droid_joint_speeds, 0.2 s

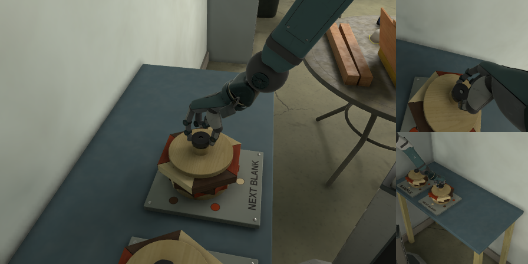R joints 74 30 125 -13 21, 222 -487 153, 23 1 -97, -3 -100 -1, 17, tips -2 26 121, 25 71 126, 6 45 63. Torso joints 759. Base. Camera 590 -130 631, -53 -53 -66, -70 72 -1

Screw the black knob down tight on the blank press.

[-0.01, 0.01, -0.04, 0.06, -0.22, 0.85, -0.106, -0.160, 0.045, 0.008, 0.169, 0.066, 0.000, 0.000, 0.000, 0.000, 0.000, 0.000, 0.00]
